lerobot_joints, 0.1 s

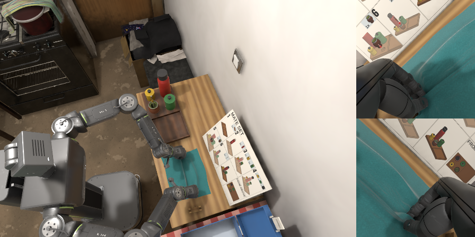R joints 91 24 -125 83 -131 39 -98, 614 -100 12, 1 0 -100, 99 14 1, 0, tips 12 26 104, 17 37 104, 3 36 104, -10 38 102, -23 40 92. L joints 83 27 -111 91 40 -61 93, 586 95 14, 2 0 -100, -99 -13 -2, 0, tips 16 -30 103, 19 -42 104, 7 -41 106, -10 -38 102, -24 -40 92. Torso joints 678. Base. Camera 564 -290 1300, 3 44 -90, 99 -14 -4
{"right_j1.pos": 91.5, "right_j2.pos": 24.2, "right_j3.pos": -125.2, "right_j4.pos": 83.4, "right_j5.pos": -130.8, "right_j6.pos": 39.2, "right_j7.pos": -97.9, "right_grip.pos": 0, "right_thumb_x.pos": 12.5, "right_thumb_y.pos": 25.5, "right_thumb_z.pos": 103.6, "right_index_x.pos": 16.6, "right_index_y.pos": 37.3, "right_index_z.pos": 103.7, "right_middle_x.pos": 2.9, "right_middle_y.pos": 35.7, "right_middle_z.pos": 104.5, "right_ring_x.pos": -10.3, "right_ring_y.pos": 38.4, "right_ring_z.pos": 102.5, "right_little_x.pos": -22.7, "right_little_y.pos": 39.6, "right_little_z.pos": 92.1, "left_j1.pos": 82.7, "left_j2.pos": 27.0, "left_j3.pos": -111.1, "left_j4.pos": 90.6, "left_j5.pos": 40.4, "left_j6.pos": -61.2, "left_j7.pos": 93.5, "left_grip.pos": 0, "left_thumb_x.pos": 15.8, "left_thumb_y.pos": -29.8, "left_thumb_z.pos": 103.2, "left_index_x.pos": 18.5, "left_index_y.pos": -41.5, "left_index_z.pos": 104.5, "left_middle_x.pos": 6.6, "left_middle_y.pos": -41.1, "left_middle_z.pos": 106.1, "left_ring_x.pos": -10.5, "left_ring_y.pos": -38.3, "left_ring_z.pos": 102.1, "left_little_x.pos": -23.7, "left_little_y.pos": -40.2, "left_little_z.pos": 91.8, "t1.pos": 678.0, "forward.pos": 0.0, "left.pos": 0.0, "turn_left.pos": 0.0}

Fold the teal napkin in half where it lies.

{"right_j1.pos": 91.1, "right_j2.pos": 24.1, "right_j3.pos": -125.2, "right_j4.pos": 82.9, "right_j5.pos": -130.9, "right_j6.pos": 39.0, "right_j7.pos": -97.9, "right_grip.pos": 0, "right_thumb_x.pos": 14.7, "right_thumb_y.pos": 45.9, "right_thumb_z.pos": 96.3, "right_index_x.pos": 16.2, "right_index_y.pos": 27.0, "right_index_z.pos": 98.8, "right_middle_x.pos": 4.1, "right_middle_y.pos": 32.1, "right_middle_z.pos": 102.2, "right_ring_x.pos": -10.3, "right_ring_y.pos": 39.2, "right_ring_z.pos": 102.5, "right_little_x.pos": -22.6, "right_little_y.pos": 39.6, "right_little_z.pos": 92.1, "left_j1.pos": 82.3, "left_j2.pos": 26.7, "left_j3.pos": -111.2, "left_j4.pos": 90.0, "left_j5.pos": 40.3, "left_j6.pos": -60.8, "left_j7.pos": 93.5, "left_grip.pos": 0, "left_thumb_x.pos": 15.1, "left_thumb_y.pos": -48.7, "left_thumb_z.pos": 95.9, "left_index_x.pos": 17.0, "left_index_y.pos": -33.5, "left_index_z.pos": 100.7, "left_middle_x.pos": 4.1, "left_middle_y.pos": -32.3, "left_middle_z.pos": 101.5, "left_ring_x.pos": -10.5, "left_ring_y.pos": -38.7, "left_ring_z.pos": 102.1, "left_little_x.pos": -23.2, "left_little_y.pos": -40.5, "left_little_z.pos": 91.8, "t1.pos": 677.4, "forward.pos": 0.0, "left.pos": 0.0, "turn_left.pos": 0.0}
